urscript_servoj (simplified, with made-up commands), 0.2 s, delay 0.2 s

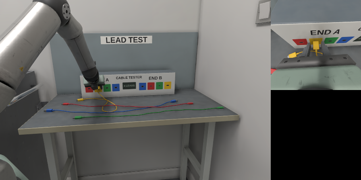R joints -16 42 14 93 -37 -7 16, 687 352 75, 62 50 -60, 67 -74 8, 36. Torso joints 425. Camera 13 -432 334, 78 57 -27, 59 -81 -2
servoj([-0.2721, 0.7356, 0.2408, 1.6293, -0.6506, -0.1295, 0.2846])
rq_move(171)
set_torso([0.425])

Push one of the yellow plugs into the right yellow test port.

servoj([-0.7009, 0.7345, -0.2712, 1.6719, -0.4158, -0.2328, 0.1329])
